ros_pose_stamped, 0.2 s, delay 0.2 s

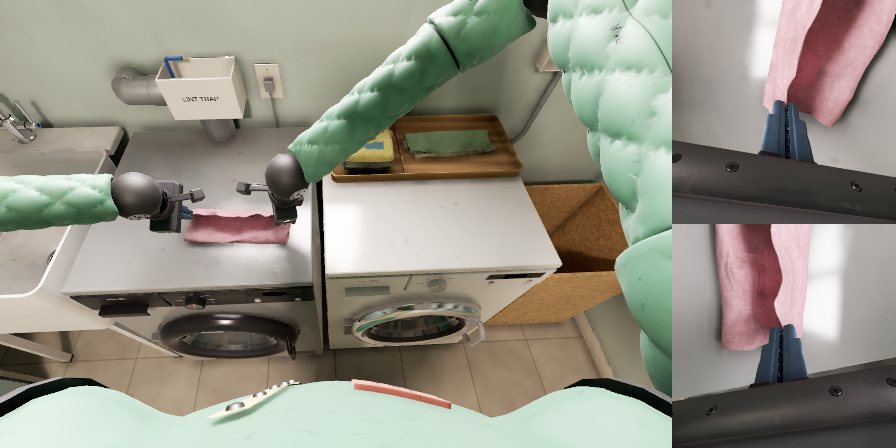R 602 149 61, 25 25 -94, 93 21 30, 2. L 596 380 63, 44 0 -90, -90 -1 -44, 2. Base. Head 0 56. Camera 134 6 719, 55 0 -83, 0 -100 0
right_pose: {position: {x: 0.6022, y: 0.1494, z: 0.0605}, orientation: {x: 0.603, y: 0.778, z: 0.176, w: 0.023}}
right_gripper: {position: 0.0018}
left_pose: {position: {x: 0.5965, y: 0.3802, z: 0.0630}, orientation: {x: -0.692, y: 0.686, z: -0.159, w: 0.159}}
left_gripper: {position: 0.0015}
base: {forward: 0.0000, left: 0.0000, turn_left: 0.000}
head: {pan: 0.001, tilt: 0.977}

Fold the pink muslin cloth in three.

right_pose: {position: {x: 0.5836, y: 0.1484, z: 0.0410}, orientation: {x: 0.514, y: 0.816, z: 0.244, w: 0.099}}
right_gripper: {position: 0.0000}
left_pose: {position: {x: 0.5735, y: 0.3798, z: 0.0419}, orientation: {x: -0.680, y: 0.675, z: -0.200, w: 0.203}}
left_gripper: {position: 0.0000}
